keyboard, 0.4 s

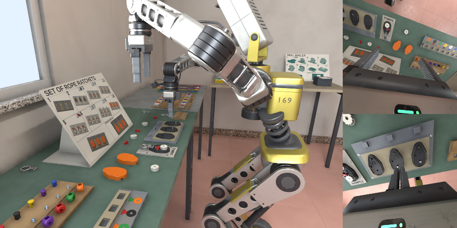R -1 338 1027, 0 100 0, 22 -1 98, 5. L -90 112 730, 0 100 0, -13 0 -99, 110. Base. Camera 425, 0 31 95, 100 0 0

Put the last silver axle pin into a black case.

R> a10 f26 s76 x5
